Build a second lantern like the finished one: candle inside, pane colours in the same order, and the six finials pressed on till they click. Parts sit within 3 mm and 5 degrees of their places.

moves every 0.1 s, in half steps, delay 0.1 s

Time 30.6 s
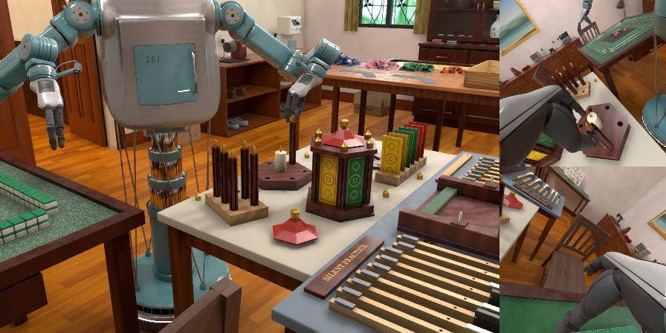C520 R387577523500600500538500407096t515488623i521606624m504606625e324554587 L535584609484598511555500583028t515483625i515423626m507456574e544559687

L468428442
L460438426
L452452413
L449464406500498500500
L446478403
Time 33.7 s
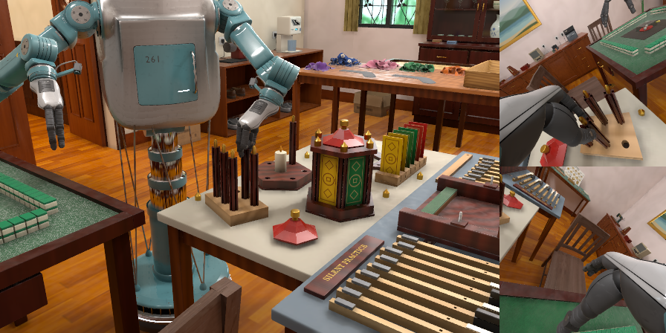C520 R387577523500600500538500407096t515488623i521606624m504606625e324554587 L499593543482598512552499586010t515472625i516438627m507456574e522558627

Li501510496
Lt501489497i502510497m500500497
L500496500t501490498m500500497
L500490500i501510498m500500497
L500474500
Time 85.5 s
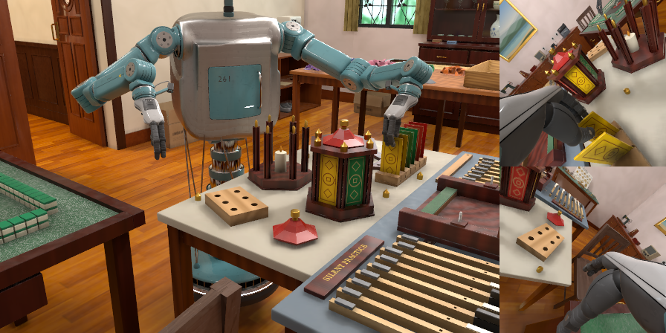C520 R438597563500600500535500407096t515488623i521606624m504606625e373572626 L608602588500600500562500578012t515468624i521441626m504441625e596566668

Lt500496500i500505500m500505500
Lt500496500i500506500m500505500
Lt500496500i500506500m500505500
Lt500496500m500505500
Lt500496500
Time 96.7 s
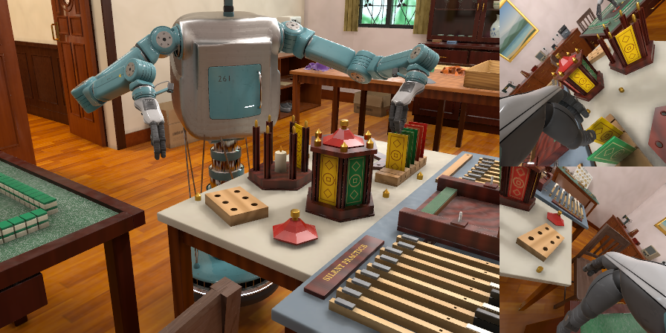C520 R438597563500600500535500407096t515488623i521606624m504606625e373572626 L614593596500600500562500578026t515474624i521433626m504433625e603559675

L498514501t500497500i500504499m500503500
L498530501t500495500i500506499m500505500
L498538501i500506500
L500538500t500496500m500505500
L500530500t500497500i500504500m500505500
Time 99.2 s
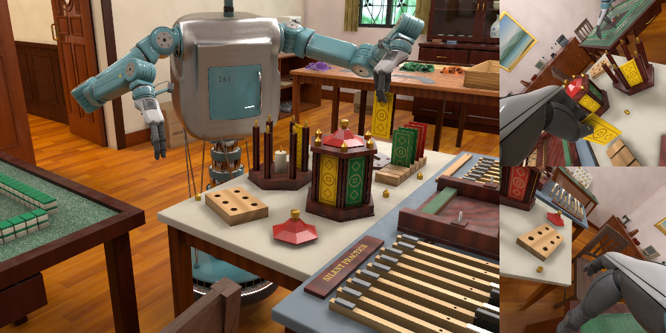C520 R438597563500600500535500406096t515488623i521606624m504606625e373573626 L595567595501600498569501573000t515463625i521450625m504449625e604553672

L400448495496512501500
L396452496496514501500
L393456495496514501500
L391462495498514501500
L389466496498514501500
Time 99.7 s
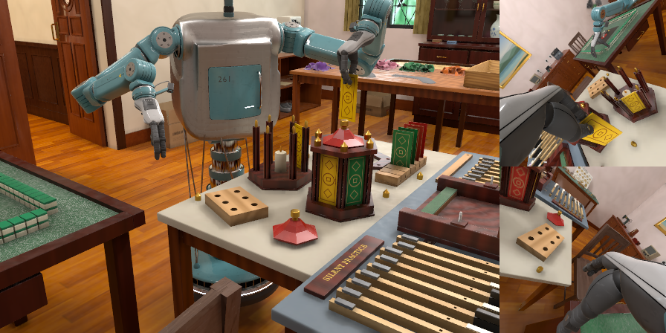C520 R438597563500600500535500406096t515488623i521606624m504606625e373573626 L568554594501600495577503564000t515463625i521450625m504448625e599551664

L389472496496514501500
L389476494496514501500
L387482494496514501500
L385488495496514501500
L385494495496514501500
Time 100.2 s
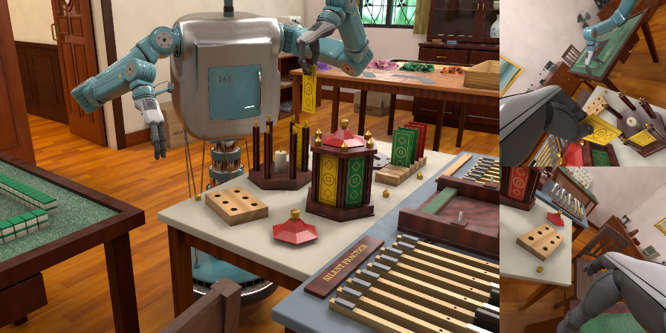C520 R438597563500600500535500406096t515488623i521606624m504606625e373573626 L538549593500600492584505554000t515463625i521450625m504448625e588549652

L391502493497514503500
L397510494497514503500
L412518496496512501500
L429526498498508501500
L452526500498506501500
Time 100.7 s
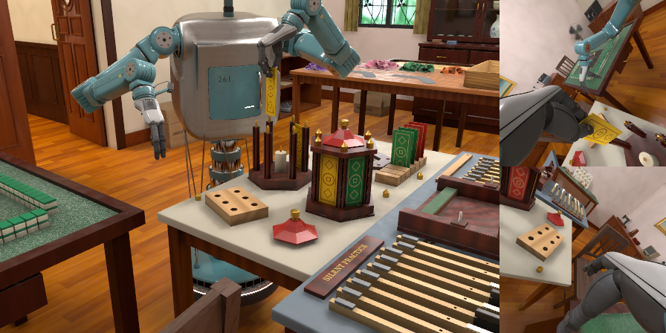C520 R438597563500600500535500407096t515488623i521606624m504606625e373573626 L513552591498599489589506544000t515463625i521450625m504448625e576550643

L475520498
L489512499
hold
hold
L500500500
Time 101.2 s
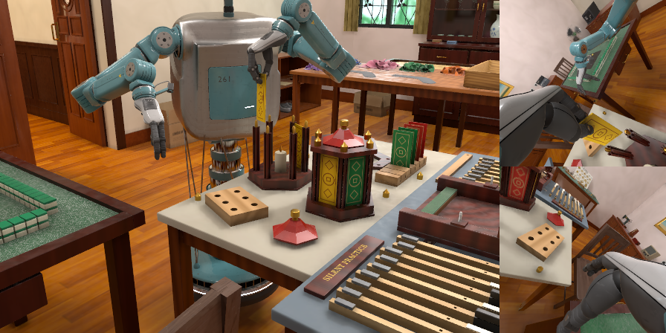C520 R438597563500600500535500407096t515488623i521606624m504606625e373573626 L510555591498599489590507543000t515463625i521450625m504448625e574552643

Lt503489497
hold
hold
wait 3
L500500500500498500500
L500502500501494498500
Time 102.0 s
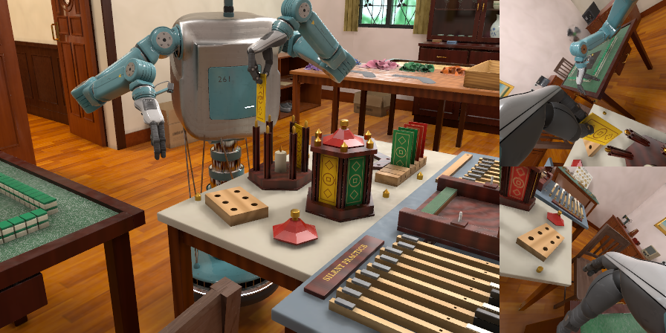C520 R438597563500600500535500407096t515488623i521606624m504606625e373573626 L510555591498599489590507544000t515463625i521450625m504448625e574552643

L500502500501492498500
L500500500499494498500
L502500499499496498500
L502502499
L499510498
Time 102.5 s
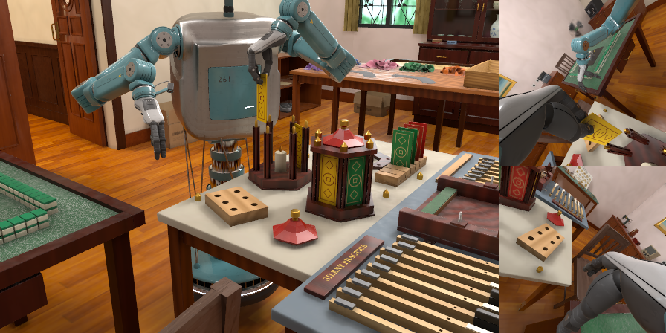C520 R438597563500600500535500407096t515488623i521606624m504606625e373573626 L510555591500599489588505548000t515463625i521450625m504448625e574552643

L499520498
L500524500
L500522500
L500518500
L502514499
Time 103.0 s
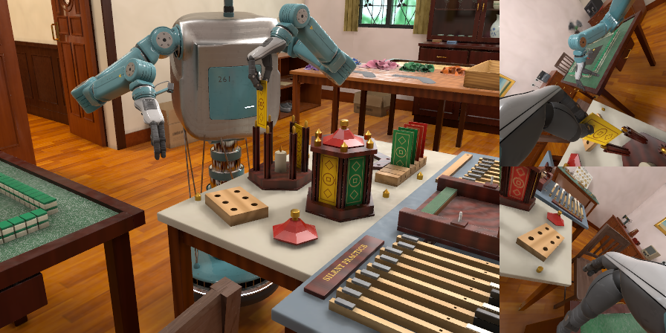C520 R438597563500600500535500407096t515488623i521606624m504606625e373573626 L510561591500599489588505548000t515463625i521450625m504448625e575555644

L502510499
L500504500
L497502505
L496500507
hold
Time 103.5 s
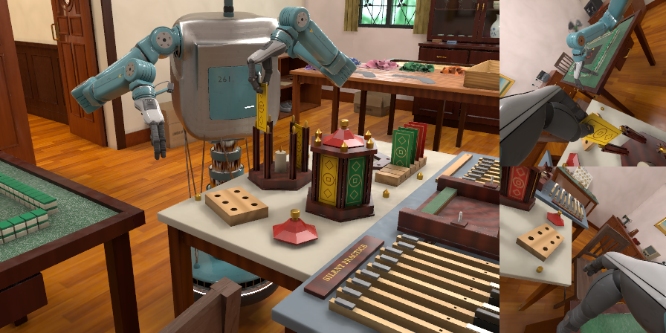C520 R438597563500600500535500407096t515488623i521606624m504606625e373573626 L510562592500599489588505548000t515463625i521450625m504448625e575556644

L498502501
L499504498502500501500
L501506496504500501500
L500510492506500500500
L499512488508500498500
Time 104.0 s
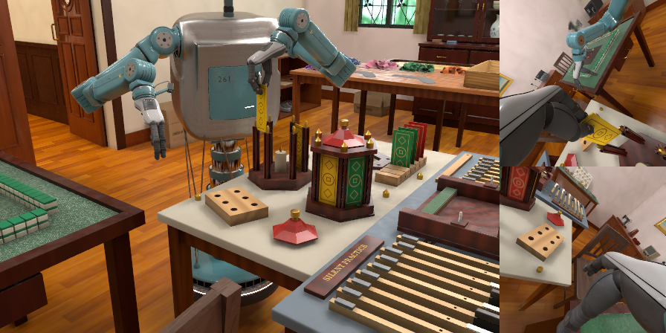C520 R438597563500600500535500407096t515488623i521606624m504606625e373573626 L510563591500600492588504548000t515463625i521450625m504448625e575557644

L500512485510500499500
L501508487508500500500
L500506494
L499502498502500499500t501489496i500502499
hold
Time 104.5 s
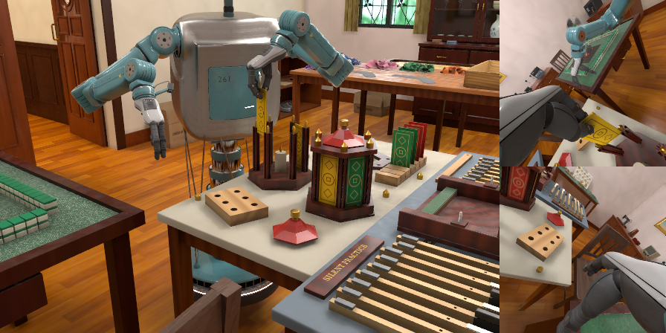C520 R438597563500600500535500407096t515488623i521606624m504606625e373573626 L510565589500600498588501548000t515463625i521450625m504448625e573556643

hold
hold
L502514499t501491497i499501499m501502499
L502534499t501492498
L500554500m500501500
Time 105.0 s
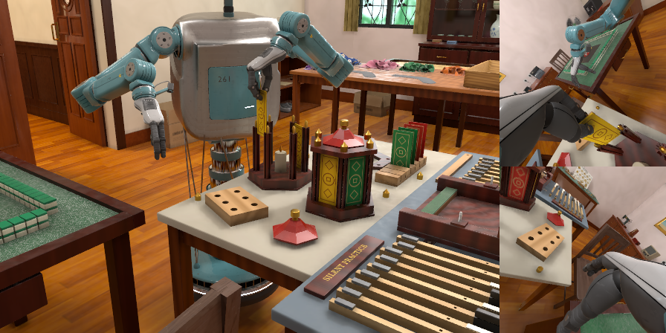C520 R438597563500600500535500407096t515488623i521606624m504606625e373573626 L510569589500600498588501548000t515463624i521450625m504448625e573558644

L500566500t501493499i501500500
L500574500t501494499
L502578499500498500500
L502576499
L500574500e506532521
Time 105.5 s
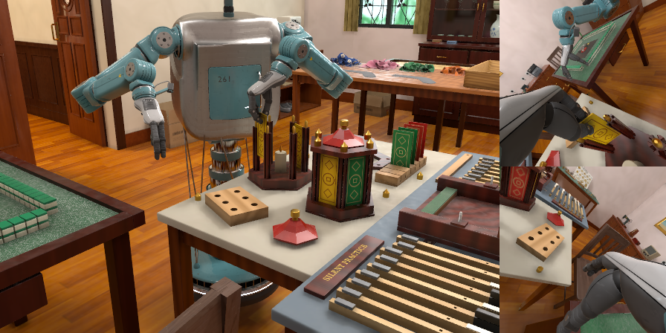C520 R438597563500600500535500407096t515488623i521606624m504606625e373573626 L510587589500600498587501549000t515464625i522450626m504448626e574568649

L500560500
L500544500t501495498
L500522500
hold
Li499500500
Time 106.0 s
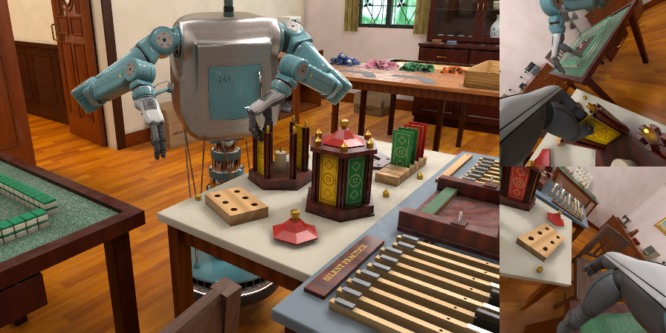C520 R438597563500600500535500407096t515488623i521606624m504606625e373573626 L510597589500600498587501549000t515464625i521450626m504448626e574572651

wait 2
L500500500t500497500
L500498500t500501500i501500500m500501500
Lt500501500i501499500m500499500
Lt500502500m500498500
Lt500502500i500497501m500497500
Lt500502500i500495501m500496500
Lt501507499i500482501m500490500
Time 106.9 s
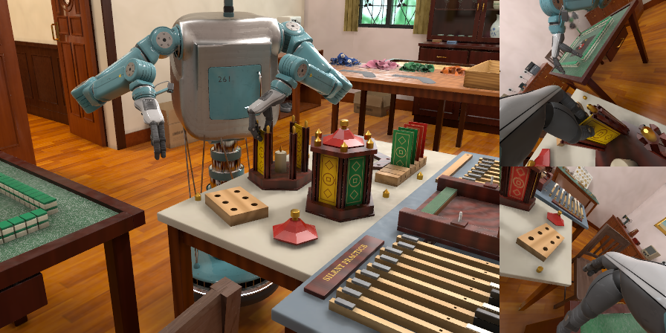C520 R438597563500600500535500407096t515488623i521606624m504606625e373573626 L510597589500600498587501549005t515467625i521449626m504445626e574572651

Lt500505500i500486500
Lt500502499i500490499
Lt500498500i500497499m500498500
Lt500498500m500499500
L500494500t500503500i500496500m500496500
L500484500
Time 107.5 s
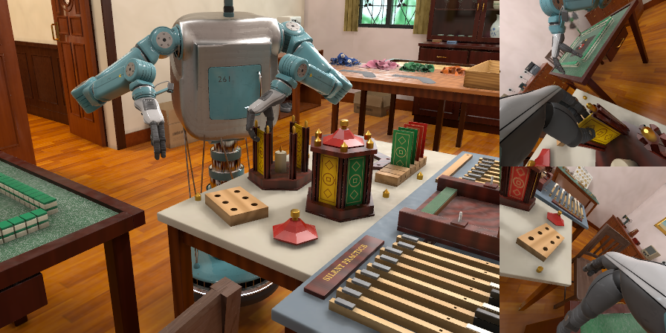C520 R438597563500600500535500407096t515488623i521606624m504606625e373573626 L510596589500600498587501549019t515470625i521436626m504437626e574572651

L504466501
L509448502
L523434502500498500500
L538426504500496500500
L560434509501494502500
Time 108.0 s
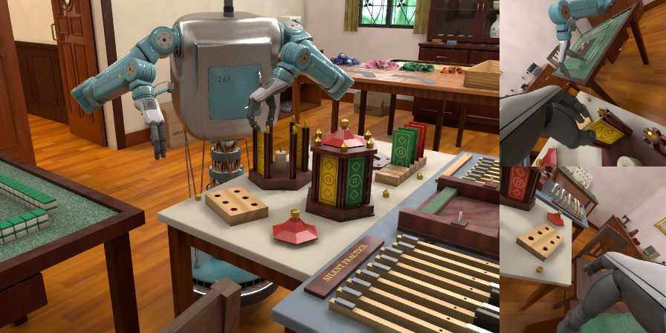C520 R438597563500600500535500407096t515488623i521606624m504606625e373573626 L513584589500600498587501549026t515474624i521432626m504433626e577566649

L579448510501492502500
R500500500 L594470513502490499500
L603486514502490499500
L607502515502488499500
L609510515502488499500
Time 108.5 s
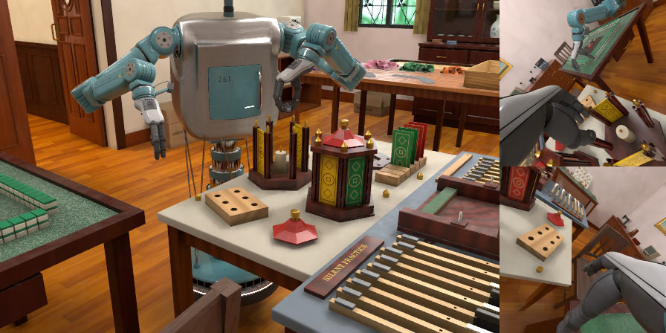C520 R437597562500600500535500407096t515488623i521606624m504606625e373573626 L536575592500600498583501556026t515474624i521432626m504433626e590563659

L611514514502490499500
L611514514500490500500
L610514517500488500500
L610514517501488498500
L609514515501488498500
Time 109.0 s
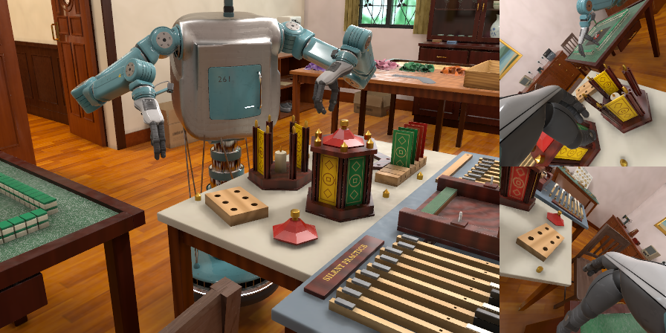C520 R438597563500600500535500407096t515488623i521606624m504606625e373573626 L565578596499600499576501565026t515474624i521432626m504433626e601563672

L609514515502488499500
L609514515500488500500
L609514515500490500500
L609516515500490500500
L609520515502488499500
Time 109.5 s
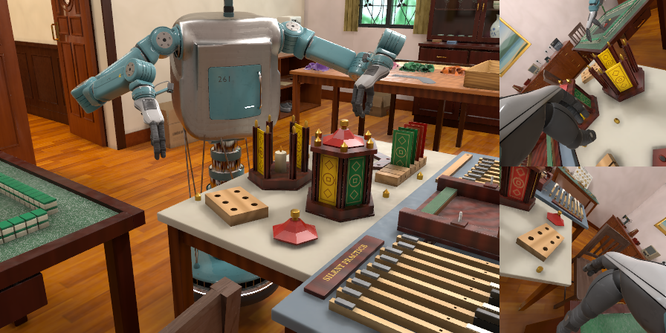C520 R437597563500600500535500407096t515488623i521606624m504606625e373573626 L593582600499600499570501572026t515474624i521432626m504433626e606560681

L603524514501488498500
L594528513501490498500
L575534509499492498500
L555536506
L534530504499496498500
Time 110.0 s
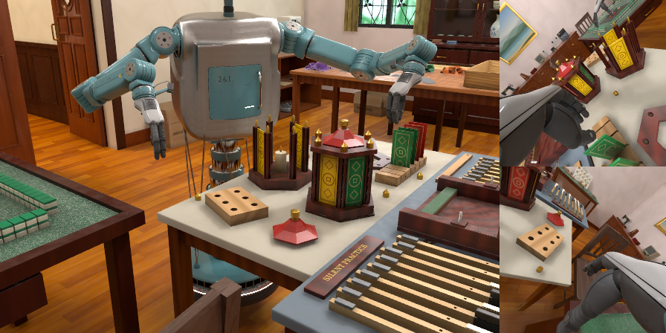C520 R438597563500600500535500407096t515488623i521606624m504606625e373573626 L617589603500600500563500578026t515474624i521432626m504433626e607559682

L517518502
L507510502
hold
hold
hold
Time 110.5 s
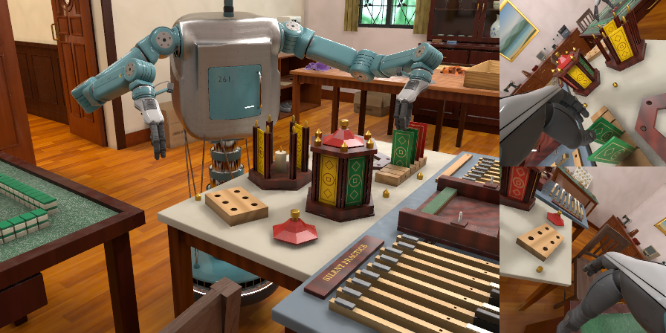C520 R437597563500600500535500407096t515488623i521606624m504606625e373573626 L621593604500600500562500578026t515474624i521432626m504433626e607559682

hold
L498514501t500497500i500503500m500504500
L498528501500502500500t500494500i500506500m500506500
L500538500i500506500m500506500
L500538500t500495500i500507500m500506500
L500530500t500496500i500506500m500506500
